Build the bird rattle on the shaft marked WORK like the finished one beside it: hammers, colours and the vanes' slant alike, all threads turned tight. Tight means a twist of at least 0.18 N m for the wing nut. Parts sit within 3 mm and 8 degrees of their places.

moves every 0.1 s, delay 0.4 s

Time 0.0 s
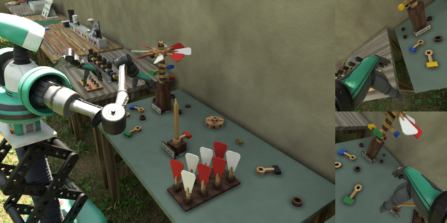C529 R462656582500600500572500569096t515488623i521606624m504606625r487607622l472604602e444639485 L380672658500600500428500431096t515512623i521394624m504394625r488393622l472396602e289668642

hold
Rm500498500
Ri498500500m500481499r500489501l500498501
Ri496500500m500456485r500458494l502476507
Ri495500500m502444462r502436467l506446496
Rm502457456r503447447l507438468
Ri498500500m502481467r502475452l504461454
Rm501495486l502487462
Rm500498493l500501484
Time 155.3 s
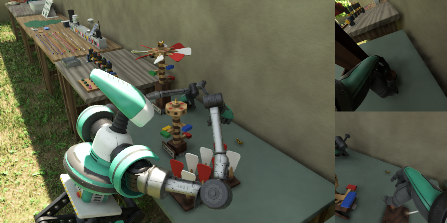C529 R546663517478591536585500553032t515514624i514579625m507543575r490540566l479539560e534676421 L530719655525595519566498425018t517476607i517432608m506455563r490458556l478458551e453678604

L518472447495513496500e506490495
L519470450495515496500e507489494
L519465453495518496500e506487494
L518461456495520495500e504486495
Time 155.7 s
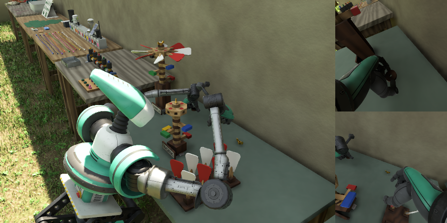C529 R546663517478591536585500553032t515514624i514579625m507543575r490540566l479539560e534676422 L535711631531594511554492416018t517476607i517432608m506455563r490458556l478458551e450675606

L516458460495522495500e503484495
L515455463496525495500
L513451465497528495500
L510450468497529495500
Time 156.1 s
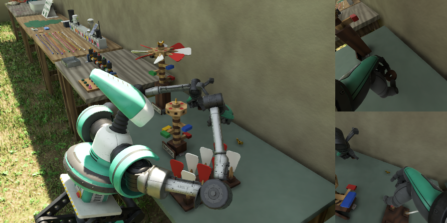C529 R546664517478591536585500553032t515514624i514579625m507543575r490540566l479539560e534676421 L544695606538592495529482406018t517476607i517432608m506455563r490458556l478458551e453668603

L507449472498531495500
L502450474500532495500e497484497
L496452475502532495500e493485499
L489456476503532495500
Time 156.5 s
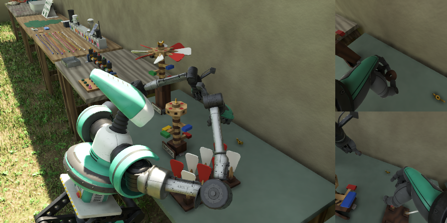C529 R546663517478591536585500553032t515514624i514579625m507543575r490540566l479539560e534676421 L549674590538589474489477403018t517476607i517432608m506455563r490458556l478458551e453662601

L482461476504532496500
L474467474506531496500
L464475470508531497500
L456484468509528497500e483501512
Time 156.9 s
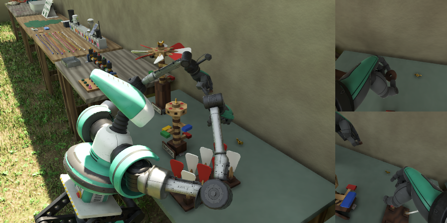C529 R546663517478591536585500553032t515514624i514579625m507543575r490540566l479539560e534676422 L548656580530587461449480416018t517476607i517432608m506455563r490458556l478458551e452657600

L451495466509524498500e479503514
L450505465508520499500
L451512464507516500500
L457515466506512501500
